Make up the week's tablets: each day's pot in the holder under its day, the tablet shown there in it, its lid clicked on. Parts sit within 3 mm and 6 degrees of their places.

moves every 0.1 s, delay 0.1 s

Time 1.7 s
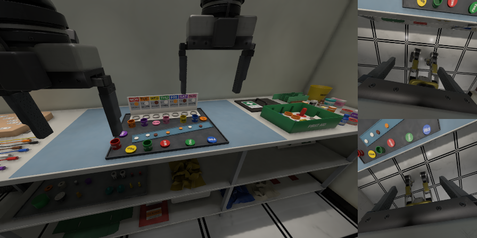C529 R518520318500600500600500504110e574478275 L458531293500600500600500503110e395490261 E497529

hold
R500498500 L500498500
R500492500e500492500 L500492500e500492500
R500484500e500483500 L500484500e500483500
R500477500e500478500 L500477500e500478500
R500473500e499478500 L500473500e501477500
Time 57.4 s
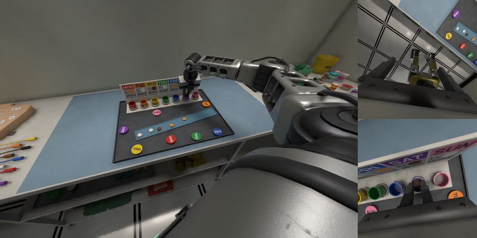C546 R512601401492594533597500525019e569542334 L429525262500600500581500558110e394484200 E463546

hold
R500500500
R501499499
R501500499
R501502499
R500503499
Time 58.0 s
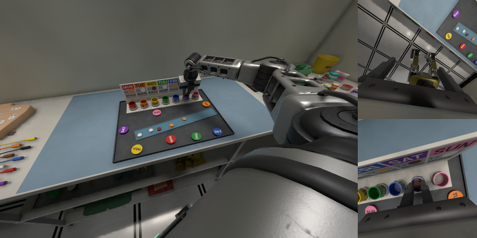C546 R512601400492594533597500525019e570542334 L429525262500600500581500558110e394484200 E463546

R500502499500500500512
hold
hold
hold
hold
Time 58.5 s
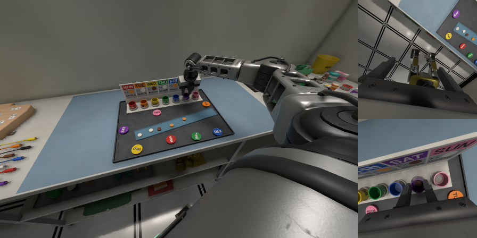C546 R512601400491594534597500525031e570542334 L429525262500600500581500558110e394484200 E463546

R500500494
R500497487
R498497474
R497498462500500500503
R496503455
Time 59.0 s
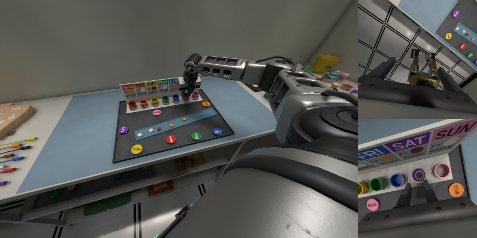C546 R511600392492594533597500525031e573542332 L429525262500600500581500558110e394484200 E463546

R496506453
R496509452
R496511454
R496512460
R497511469499500500503
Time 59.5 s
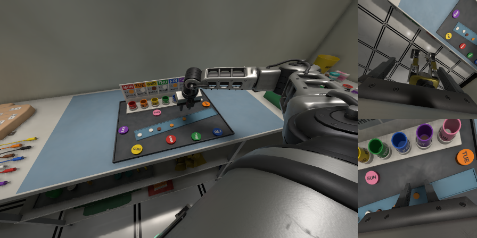C546 R508605366492594534597500525034e582542328 L429525262500600500581500558110e394484200 E463546

R498510480
R499508489
R499504495
hold
R500500500
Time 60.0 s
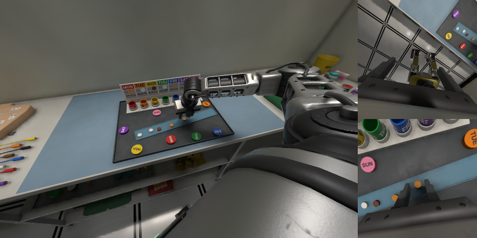C546 R508608360492594533597500525037e582543327 L429525262500600500581500558110e394484200 E463546

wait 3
R500505500
R500510501
R500510500
R500507500
hold
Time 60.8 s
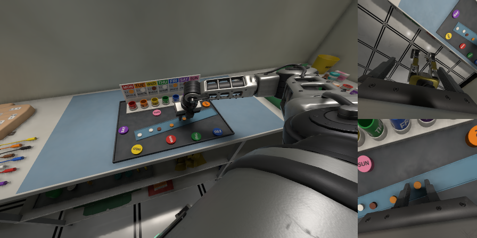C546 R508611360492594533597500525037e581544327 L429525262500600500581500558110e394484200 E463546

R500501500
R500500500500500500480
hold
hold
hold
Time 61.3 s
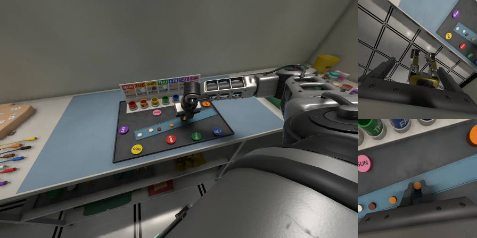C546 R508612360492594533597500525019e581544327 L429525262500600500581500558110e394484200 E463546

R500499500
R500493501
R499485504
R495476514
R492471526
R488475537
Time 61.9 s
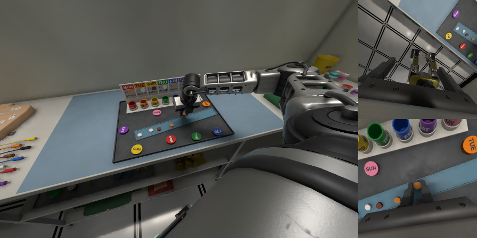C546 R506604364491594533597500525019e581543328 L429525262500600500581500558110e394484200 E463546

R486482544
R485490548e473499513
R485496548e471499512
R487501542
R489505534
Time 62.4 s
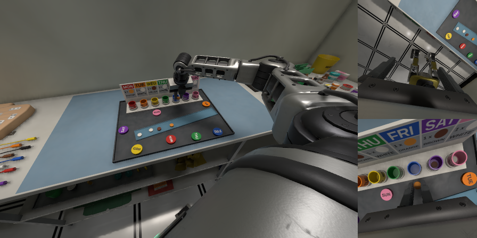C546 R499597390492594532597500525019e566542335 L429525262500600500581500558110e394484200 E463546

R493510523
R496513513
R499510505
R500504502
hold
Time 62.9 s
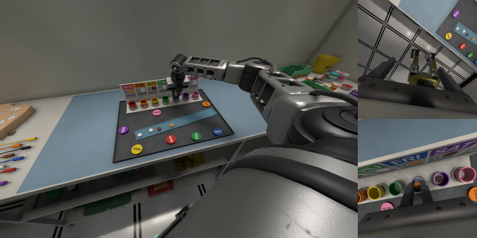C546 R497601397492594533597500525019e560544337 L429525262500600500581500558110e394484200 E463546

hold
R500501500
hold
hold
hold
R500500500
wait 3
R500500500500500500512
hold
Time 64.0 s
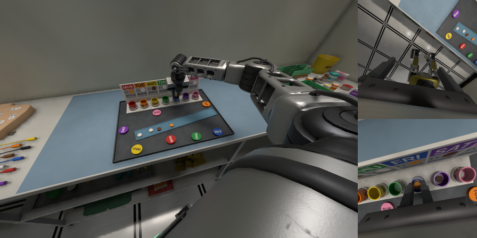C546 R497601397492594533597500525020e560544337 L429525262500600500581500558110e394484200 E463546

hold
hold
R500500499
R499497493
R498495484
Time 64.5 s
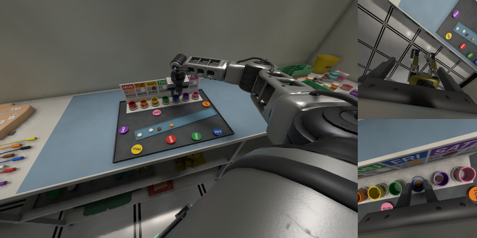C546 R497601395492594533597500525031e561543336 L429525262500600500581500558110e394484200 E463546

R497496469
R496500455500500500503
R495504448
R495507446
R495509446
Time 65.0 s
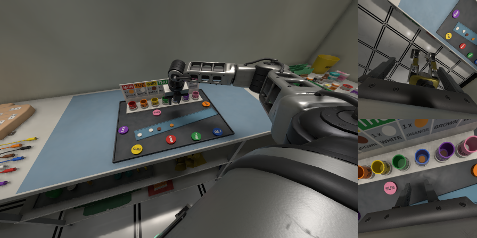C546 R494601375491594533597500525034e567543335 L429525262500600500581500558110e394484200 E463546

R495510448
R495512454
R496511462500500500503
R498510475
R498508486
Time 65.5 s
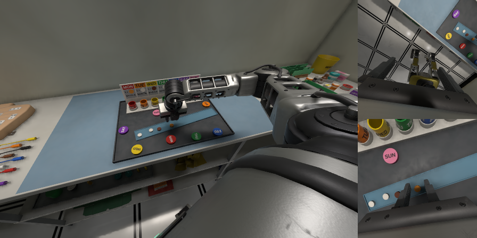C546 R492606351491594534597500525037e568547333 L429525262500600500581500558110e394484200 E463546

hold
R500501499
hold
R500500500
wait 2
R500505501
R500511501
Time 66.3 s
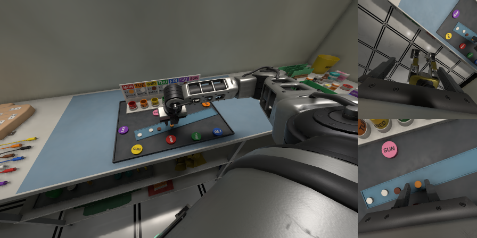C546 R492608349492594534597500525037e568548333 L429525262500600500581500558110e394484200 E463546

R500511500
R500507500
R500503500
hold
hold
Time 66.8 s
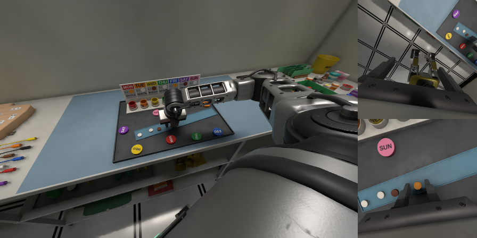C546 R492612349492594534597500525037e567549333 L429525262500600500581500558110e394484200 E463546

R500500500500500500480
hold
hold
hold
R499497501
R496490502
